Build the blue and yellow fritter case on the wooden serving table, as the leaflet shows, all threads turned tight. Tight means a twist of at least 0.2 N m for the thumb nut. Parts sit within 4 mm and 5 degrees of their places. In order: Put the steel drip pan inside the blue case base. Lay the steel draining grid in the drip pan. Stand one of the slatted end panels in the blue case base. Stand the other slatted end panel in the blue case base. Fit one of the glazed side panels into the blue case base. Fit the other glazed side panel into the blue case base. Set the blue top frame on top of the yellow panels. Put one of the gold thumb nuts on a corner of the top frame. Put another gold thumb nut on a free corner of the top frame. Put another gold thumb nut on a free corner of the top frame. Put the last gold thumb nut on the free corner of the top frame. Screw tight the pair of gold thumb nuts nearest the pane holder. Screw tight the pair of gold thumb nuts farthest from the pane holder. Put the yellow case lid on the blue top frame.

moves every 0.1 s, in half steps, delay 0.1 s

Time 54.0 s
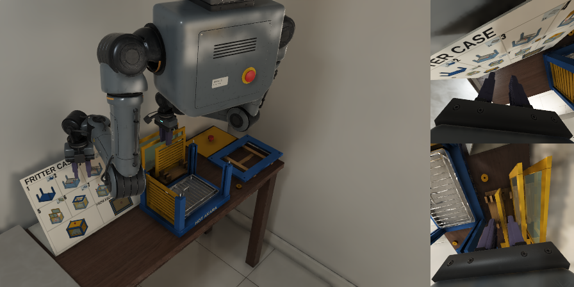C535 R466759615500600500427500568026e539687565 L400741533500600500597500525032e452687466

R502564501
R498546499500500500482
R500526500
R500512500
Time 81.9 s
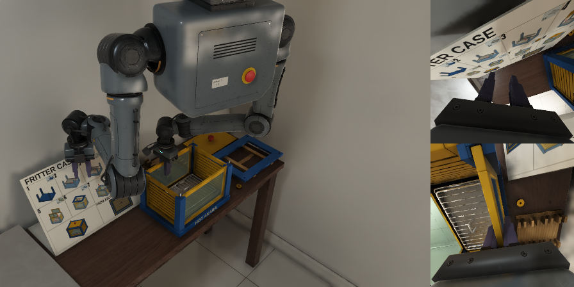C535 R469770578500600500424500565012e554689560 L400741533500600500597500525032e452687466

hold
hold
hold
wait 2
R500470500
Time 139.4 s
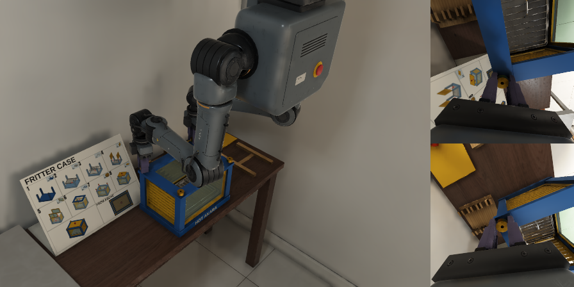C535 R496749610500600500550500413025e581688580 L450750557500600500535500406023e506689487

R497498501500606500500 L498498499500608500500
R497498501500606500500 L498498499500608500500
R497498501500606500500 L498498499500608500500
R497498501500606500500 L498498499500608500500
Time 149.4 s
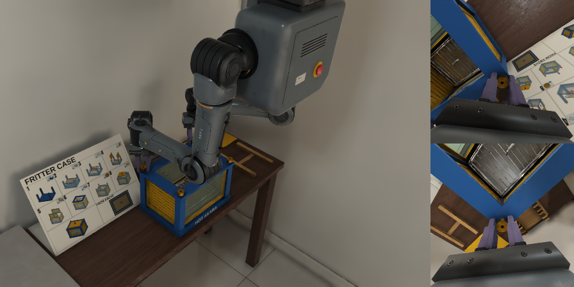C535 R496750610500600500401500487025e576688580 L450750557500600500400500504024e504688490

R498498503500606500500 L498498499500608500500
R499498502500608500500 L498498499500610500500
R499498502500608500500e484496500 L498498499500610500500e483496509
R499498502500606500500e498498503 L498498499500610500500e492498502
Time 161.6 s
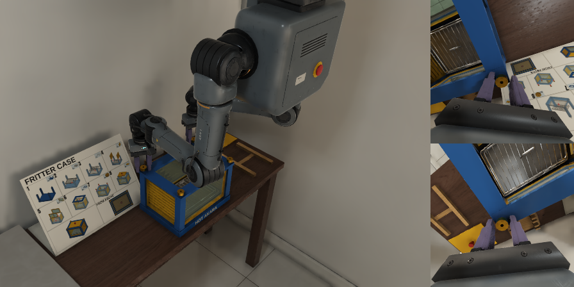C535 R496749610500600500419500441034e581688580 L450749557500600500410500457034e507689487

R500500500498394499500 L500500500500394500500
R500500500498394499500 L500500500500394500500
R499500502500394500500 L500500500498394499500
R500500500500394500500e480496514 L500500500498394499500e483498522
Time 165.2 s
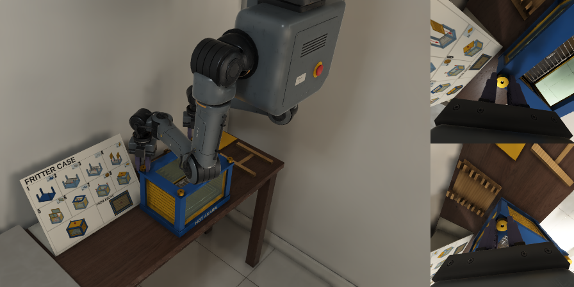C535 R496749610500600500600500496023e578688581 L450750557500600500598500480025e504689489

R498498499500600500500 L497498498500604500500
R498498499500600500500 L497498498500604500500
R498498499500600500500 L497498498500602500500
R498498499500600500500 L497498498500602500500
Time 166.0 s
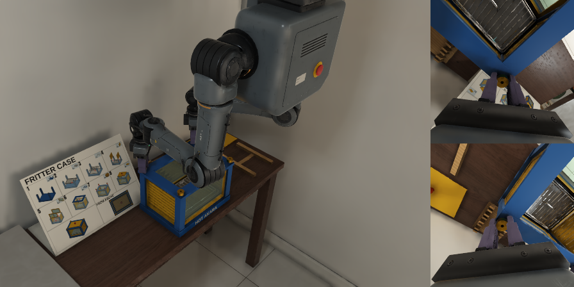C535 R496750610500600500498500400023e581688580 L450750557500600500481500402025e507689487

R497498501500602500500 L496498500500604500500
R497498501500600500500 L496498500500602500500
R497498501500600500500 L496498500500602500500
R497498501500600500500e476496502 L497498501500602500500
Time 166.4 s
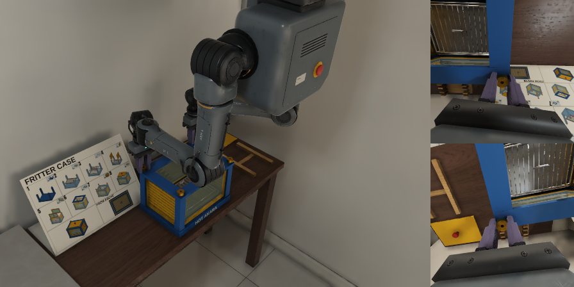C535 R496750610500600500428500431023e580688580 L450750557500600500417500444025e506689488

R497498501500600500500 L497498501500602500500
R497498501500600500500 L497498501500602500500e483498518
R497498501500600500500 L497498501500602500500
R499498502500600500500 L497498501500604500500
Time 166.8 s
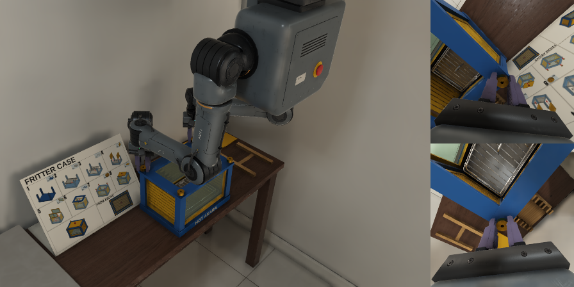C535 R496750610500600500400500502023e575687580 L450750557500600500402500518025e504688490

R499498502500600500500 L497498501500604500500
R499498502500600500500e483496497 L497498501500604500500
R499498502500602500500e496498500 L499498502500604500500e491498508
R499498502500604500500e500500500 L500498500500604500500e499500502
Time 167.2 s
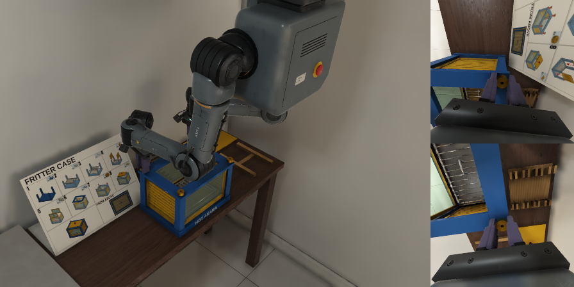C535 R496750610500600500429500570023e570686580 L450750557500600500442500582024e499688494

R497498501500604500500e502500501 L500498500500604500500e502500501
R499498502500598500490e502500501 L500498500500600500500e503500502
R500498500500574500490 L503498499500578500490
R500500500500548500500e496500500 L501500498500550500490
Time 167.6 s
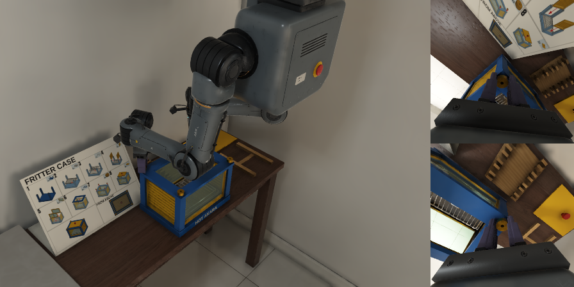C535 R496749610500600500498500600024e570686580 L450749557500600500514500599026e499688494

R497500501500524500500 L498500499500526500490e503500502
hold
hold
hold
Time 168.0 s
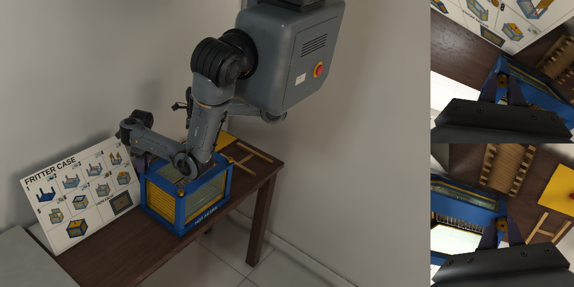C535 R496749610500600500519500598024e569686580 L450749557500600500537500593024e499688494

hold
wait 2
R498500499502532501500e504500498 L499500497500530500500e500500500
R498500499502560501500e504500498 L499500497500558500500e503500499
R500500500500570500500e500500500 L499500497500566500500e503500499
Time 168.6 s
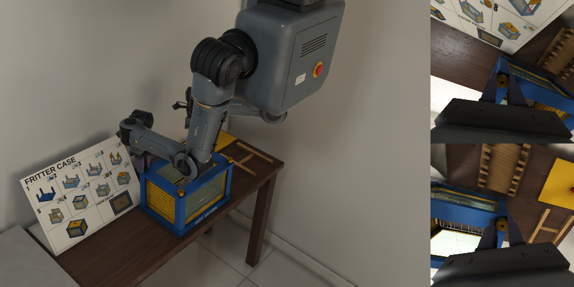C535 R496749610500600500534500594025e569686580 L450749557500600501551499586024e499688494

R500500500500570500500e497498501 L499500497500570500504e500498500
R501500498500570500500 L499500497499574502500e499498502
R498500499500564500513e489498499 L499500497499568502513
R498500499500538500500 L499500497498542499500
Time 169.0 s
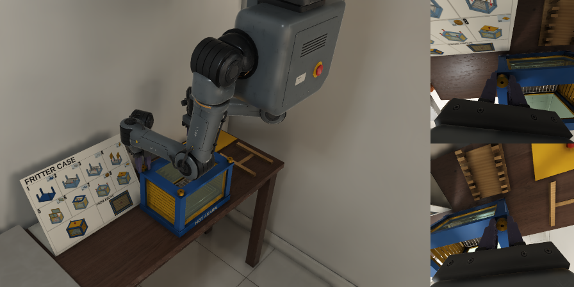C535 R496749610500600500577500564024e569686579 L450749557500600500586500551032e499688494

R499500497500514500500 L500500500500516500500
hold
hold
hold
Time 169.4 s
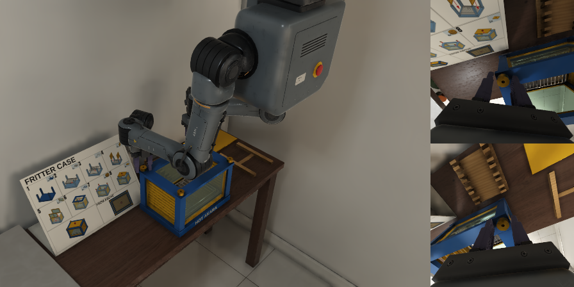C535 R496749610500600500584500555038e568686579 L450750557500600500592500539038e498687494

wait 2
R504474498500492500500e526502540 L504474498500492500500e545502519
R508452493500480500500e543504570 L508452493500482500500e575500534
R521464491500454500500 L520466489499456497500e564500513
R519484483498428499500 L518484480498430499500e543502485
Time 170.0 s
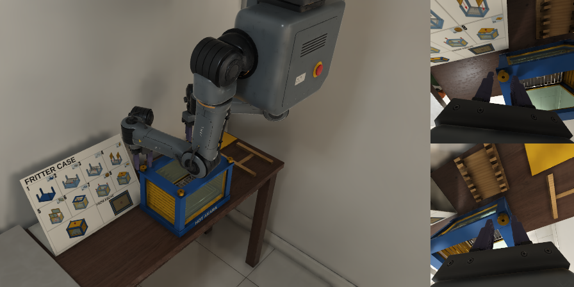C535 R497744609500600501579500561038e573686587 L451744556500600501589500545038e506687498

R518496480498418499500 L517494478499420502500e529504473
R516496488500416500500 L516496488499418502500e521504471
R513496489500414500500 L515498490500418500500
R514498487500414500500 L514498487500418500500
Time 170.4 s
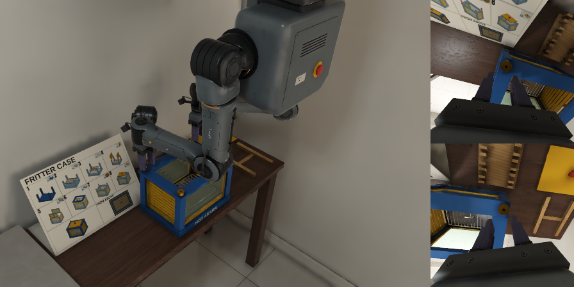C535 R501742606500600500531500595038e581688589 L455742553500600500549500587038e514688494

R514498487500416500500 L515498486500418500500
R514498487500416500503 L516498488500418500503
R513500489499416502500 L514500487500418500500
R513500489497416501500 L514500487500418500500
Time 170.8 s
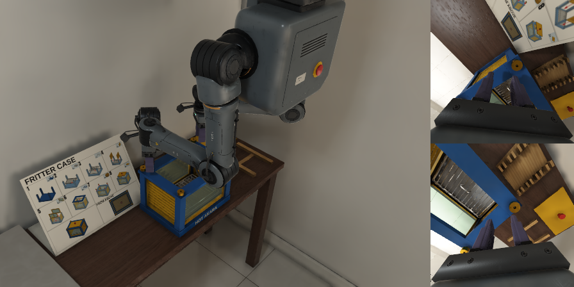C535 R504741603500600501466500594038e588688586 L458741550500600500487500599038e518688487

R514500487500416500500 L514500487500418500500
R514498487500416500500 L514500487500418500500
R514500487500416500500 L514498487500418500500
R514500487500416500500 L514500487500418500500
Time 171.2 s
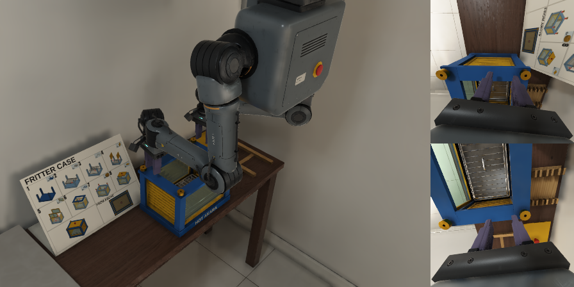C535 R507741601500600500416500554041e593689582 L461741547500600500431500572041e520688480

R514500487500416500500 L514500487500418500500
R513500489500416500500 L516500488500418500500
R514500487500416500500 L514500487500418500500
R513500489500416500500 L514500487500418500500
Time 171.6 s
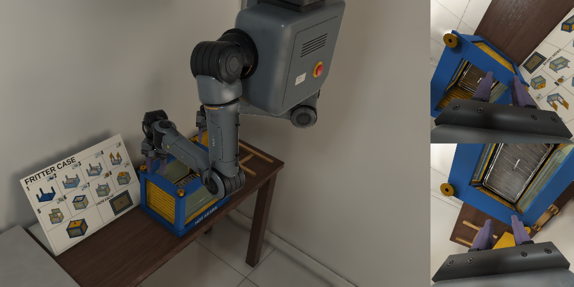C535 R510741598500600500400500491041e598688578 L465741544500600500401500516041e521687473

R514500487498416499500 L514500487500418500500
R514500487500416500500 L514500487500418500500
R514500487500418500500 L514500487500418500500
R515500490500416500500 L516500488500420500500
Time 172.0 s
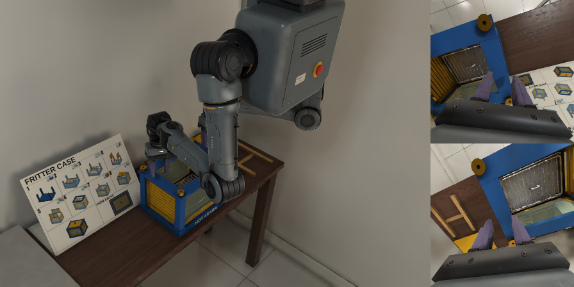C535 R513741595500600500427500432041e601688574 L468741541500600500411500454041e520686467

R513500489500416500500 L514500487500418500500
R514502487500416500500 L514502487500418500500
R514502487500416500500 L514502487501418498500
R511500488500416500500 L514500487501418498500
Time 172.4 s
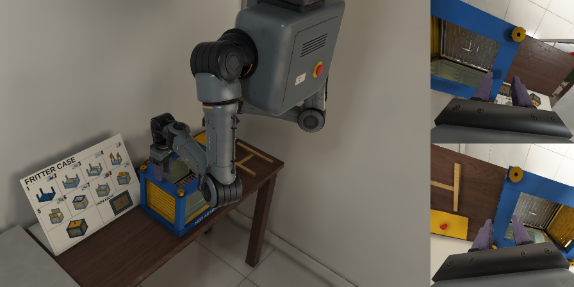C535 R516741592500600500483500401041e604687571 L471741539499600500456500410041e518685462

R513500489500416500500 L516500488500418500500
R514500487500416500500 L514500487498418499500
R514500487500416500500 L514500487498418499500
R514502487500416500500 L513500489500418500500
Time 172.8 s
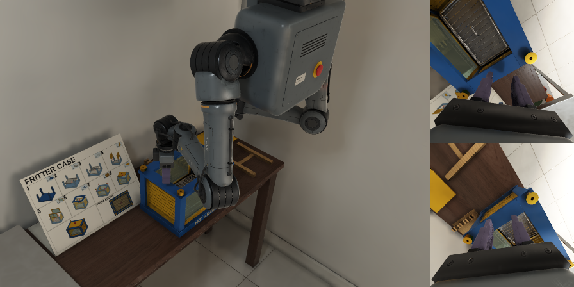C535 R519741590500600500547500412041e605687567 L474741536500600500518500402041e516685458

R514502487500416500500 L514502487500418500500
R513500489501416498500 L516502488500418500500
R513500489501416498500 L513500489500418500500
R514500487500416500500 L514500487500418500500
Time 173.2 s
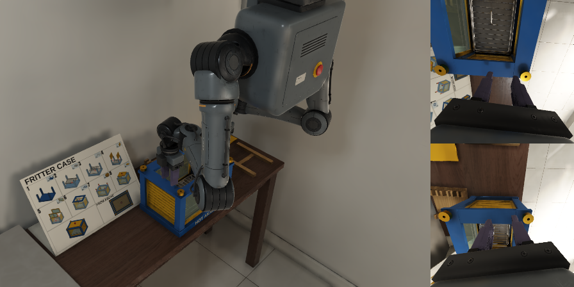C535 R522742587500600500591500458041e606686563 L478742533500600500573500432041e513684455

R516502488498416499500e490496473 L517502487500418500500
R513502489498416499500e487496474 L514502487500418500500
R511500488500416500500e492498482 L511500488498418499500
R516500488500416500500e497498485 L514502487498418499500
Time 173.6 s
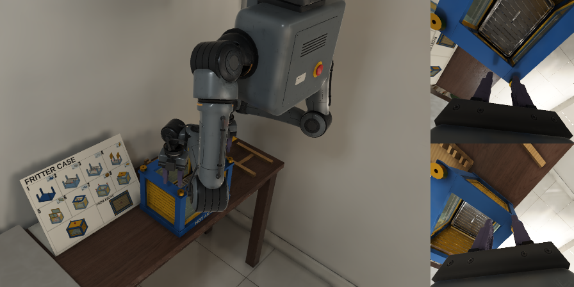C535 R525742584500600500597500523041e604685559 L481742530500600501599500489041e509683452

R514502487500416500500e505496491 L517502487500420500500e490496490
R514502487500416500500e513498498 L519502483500422500500e504494484
R516502488500416500500e520496502 L522502482500438500500e511492481
R518502485500420500500e521496503 L522500482500456500500e508492482
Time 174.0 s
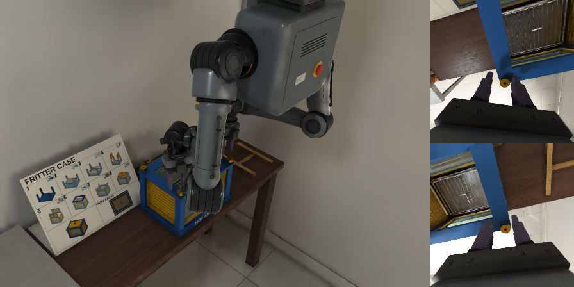C535 R529742582500600500563500577041e606685557 L484742527500600500587500549041e507682450

R520502481500436500500e525494505 L513502489500476500500e504494489
R520502481500454500500e529494510 Le499498497
R513500489500476500500e521496507 L500500500
Re508498502
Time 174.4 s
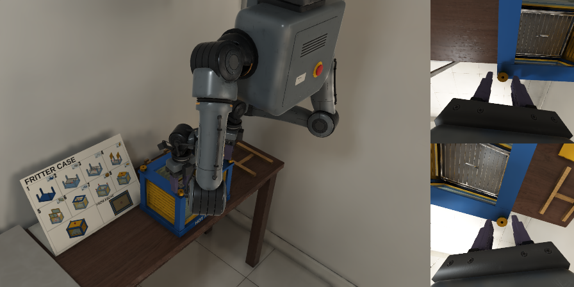C535 R533742578500600500518500598041e611684558 L487742525500600500575500566041e508681448

hold
R498500499500500500500
R500500500
hold
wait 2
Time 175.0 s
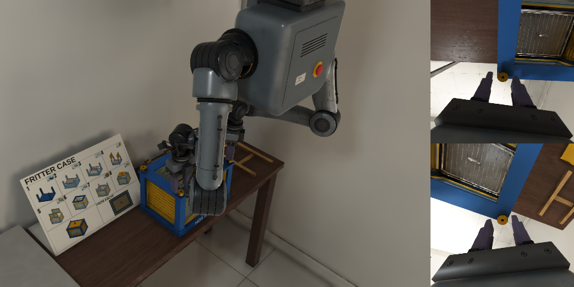C535 R534742577500600500515500599041e612684559 L487742525500600500575500566041e509681448

R500514500 L503514499
R502528501 L504526500
R502530504 L507530504
R500526500500500500478 L502526501500500500478
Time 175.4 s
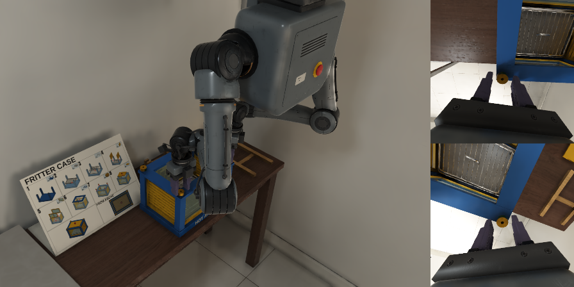C535 R534746578500600500515500599041e613684565 L488746525500600501575499566041e515682450

R500518500 L499518497
R502510501 L501510498
hold
hold
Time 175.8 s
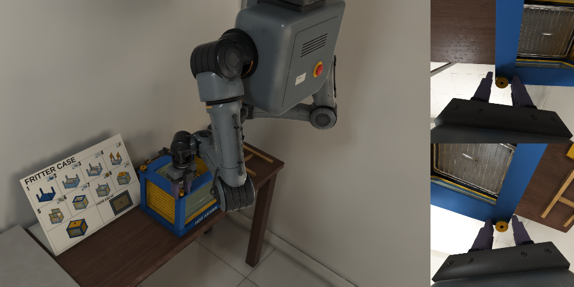C535 R534750578500600500515500599035e614685573 L488750525500600500575500566039e527682455

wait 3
L500500500500500500493
R500500500500500500490
L500500500500500500504
hold
R500500500500514500500 L500500500500516500500
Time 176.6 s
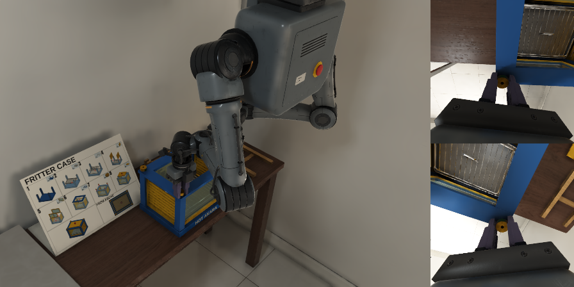C535 R534750577500600500515500599025e614685573 L488750524500600500575500566024e527682455

R500500500500540500500 L500500500500540500500
R500500500500568500500 L500500500500568500500
R500500500500592500500 L500498500500590500500
R500500500500604500500 L500498500500604500500
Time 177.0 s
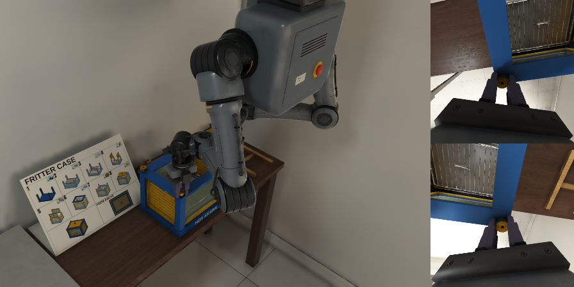C535 R534750577500600500543500590025e616684574 L488750524500600500591500541023e527681453

R500500500500606500500 L500498500500606500500
R500498500500606500500 L500498500500606500500
R500498500500608500500 L500498500500608500500
R500498500500608500500 L500498500500608500500
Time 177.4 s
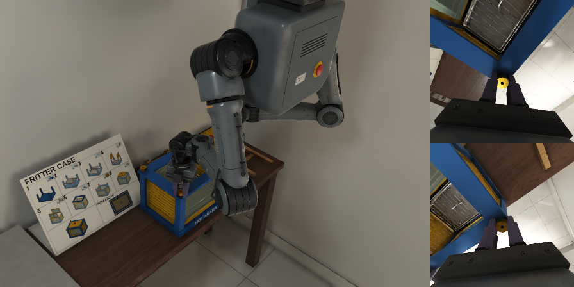C535 R534750578500600500595500530025e620683574 L488750524500600500593500462023e527679448

R500498500500606500500 L500498500500606500500
R500498500500606500500 L500498500500606500500
R500498500500606500500 L500498500500606500500
R498498499500606500500 L500498500500606500500
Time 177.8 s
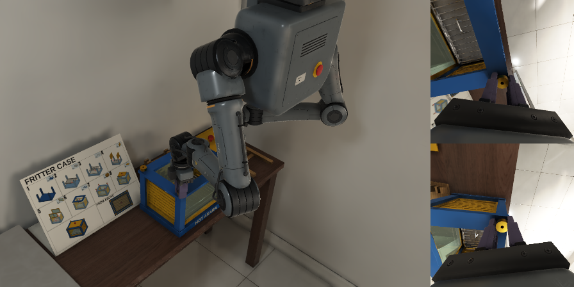C535 R534750578500600500587500450025e623682575 L488750524500600500534500406023e528677446

R498498499500606500500 L500498500500606500500
R498498499500606500500 L500498500500606500500
R498498499500608500500 L500498500500608500500
R497498501500608500500 L500498500500608500500
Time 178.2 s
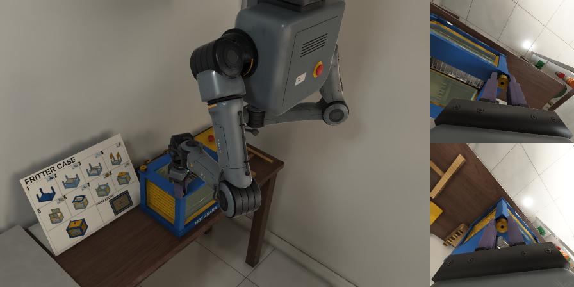C535 R534750577500600500522500402025e623682577 L488750524500600500454500411023e529677445

R499498502500606500500 L500498500500606500500
R499498502500606500500 L500498500500606500500
R499498502500606500500 L500498500500606500500
R499498502500606500500 L500498500500606500500
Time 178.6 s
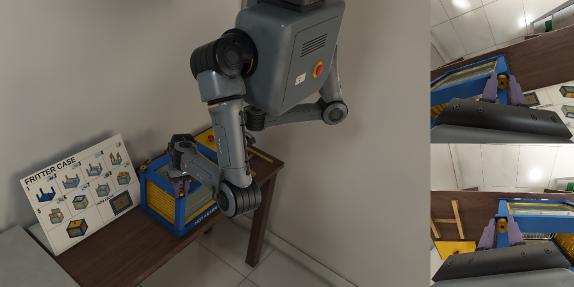C535 R534750577500600500443500418025e622682578 L488750524500600500404500474023e528678446

R499498502500606500500 L500498500500606500500
R499498502500608500500 L500498500500608500500e491512525
R499498502500608500500 L498498499500608500500
R499498502500606500500e469510510 L497498501500606500500
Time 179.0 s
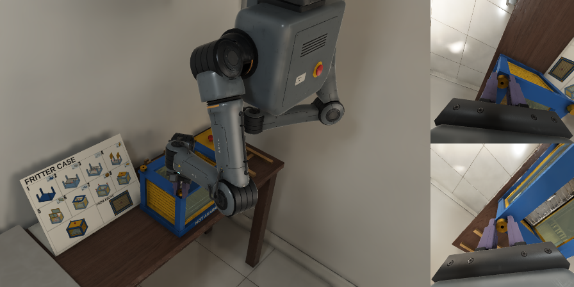C535 R534750577500600500401500486025e619684579 L488750524500600500415500553023e526680450

R500498500500606500500 L497498501500606500500
R500498500500608500500e483504506 L497498501500606500500e494504510
R500498500498608499500e497500505 L497498501500606500500e502498501
R500498500498606499500e501500505 L497498501500606500500e504498500
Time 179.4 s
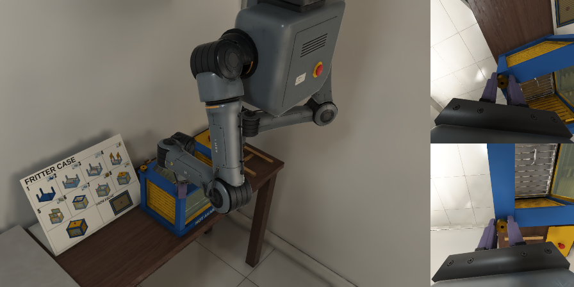C535 R534750577500600500423500564025e613685580 L488750524500600500482500598023e523682453

R500498500500606500500e500500507 L497498501500606500500e505500503
R500498500500608500500e500500507 L497498501500608500500e501500503
R500498500498608499500e499500506 L497498501500608500500e503500502
R500498500500590500510 L497498501500590500511e506500501
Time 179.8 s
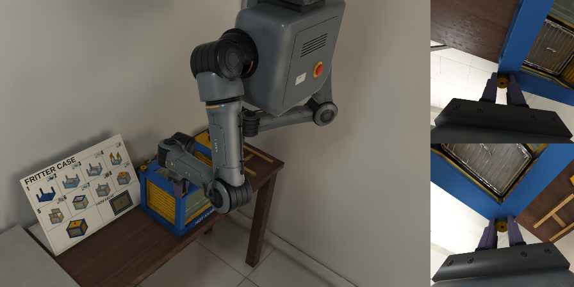C535 R534750578500600500495500600025e614685580 L488750524500600500560500580023e523682453

R500498500500562500500e499500506 L497498501500562500500
R500498500498534499500 L497496501500534500500
hold
R498498499500502500500
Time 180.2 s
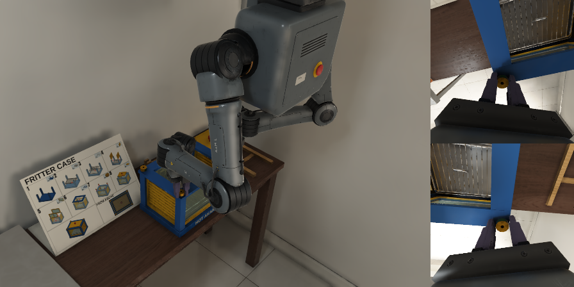C535 R534750577500600500544500590035e613685580 L488750524500600500592500540030e523682454

R501500498 L503502499
hold
hold
hold
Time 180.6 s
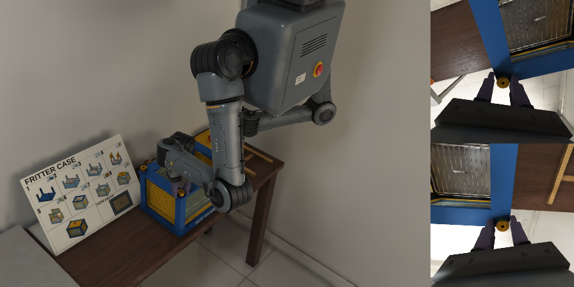C535 R534750577500600500545500589035e613685581 L488749524500600500592500540034e524682454

R500500500500472500500 L502500501500474500500
R500500500500442500500 L500500500500444500500
R502500501500418500500 L501500498500418500500
R502500501500402500500 L500500500502400501500
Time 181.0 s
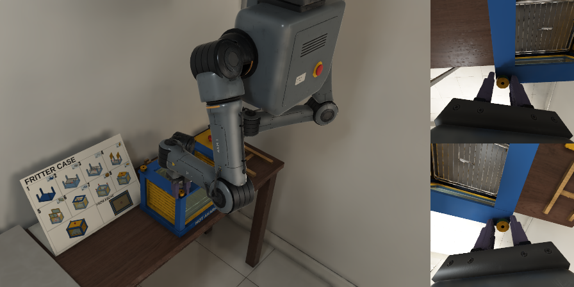C535 R534750577500600500516500599035e614685581 L488750524500600500576500565034e525682454

R500500500499396502500 L500500500500394500500
R498500499499394502500 L498498499500394500500
R500498500500394500500 L502498501499394502500
R500498500500392500500 L499500502499394502500
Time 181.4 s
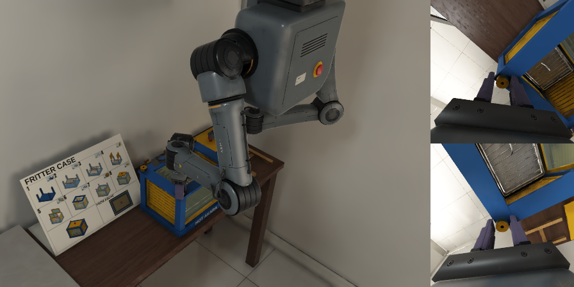C535 R534750578500600500440500580035e619683579 L488749524501600500505500600034e529679450

R499500502499394502500 L498500499500394500500
R501500498499394502500 L501500498500394500500
R501500498500394500500 L502500501499394502500
R499500502500394500500 L497500501499394502500
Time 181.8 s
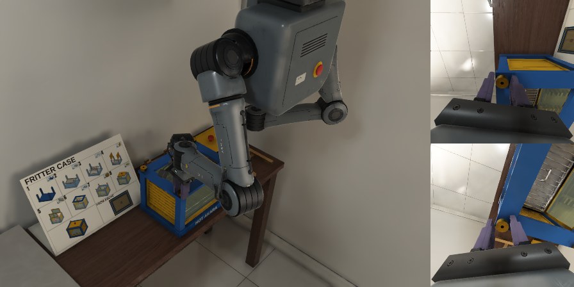C535 R534750577500600500400500509035e622682578 L488750524501600500430501571034e530678447

R499500502500394500500 L497498501502394501500
R501500498500392500500 L501500498500394500500
R500500500500392500500 L501500498500392500500
R498498499500394500500 L500500500499392502500
